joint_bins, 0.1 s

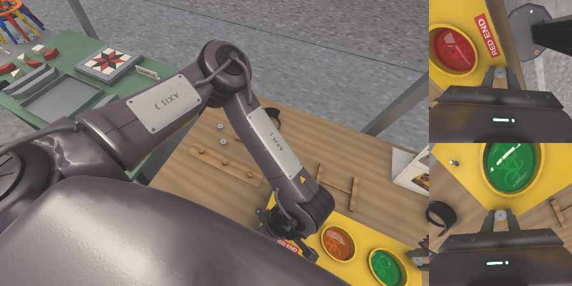R joints 79 81 -107 92 -62 -3 134, 388 -484 108, 0 0 -100, 55 83 0, 27. L joints 88 -10 -119 104 -62 -9 -94, 255 -76 108, -1 0 -100, -90 44 1, 27. Torso joints 846. Base. Camera 115 28 743, 47 25 -85, 47 -88 0

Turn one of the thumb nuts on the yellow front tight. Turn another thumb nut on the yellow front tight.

128 127 128 127 128 128 128 92 128 128 128 128 128 128 128 92 128 128 128 128
